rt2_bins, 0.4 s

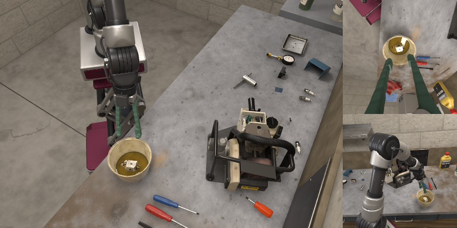R 51 -477 192, -9 -24 -97, 95 -33 -1, 46. Camera 91 -953 895, 13 59 -80, 98 -21 0

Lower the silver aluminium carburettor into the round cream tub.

1 128 128 128 128 128 128 133
